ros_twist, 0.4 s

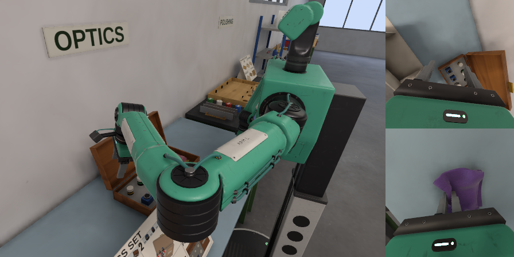R 212 -444 14, 2 4 -100, 15 99 4, 10. L 551 365 332, 31 0 -95, 68 -70 22, 74. Base. Camera 142 883 829, 25 -84 -48, -95 -32 6

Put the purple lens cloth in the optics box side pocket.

right_twist: {linear: {x: -0.001, y: -0.014, z: 0.032}, angular: {x: 0.00, y: 0.00, z: 0.00}}
right_gripper: {position: 0.005}
left_twist: {linear: {x: 0.001, y: -0.001, z: 0.000}, angular: {x: 0.00, y: 0.00, z: 0.00}}
left_gripper: {position: 0.074}
cmd_vel: {linear: {x: 0.000, y: 0.000}, angular: {z: 0.000}}
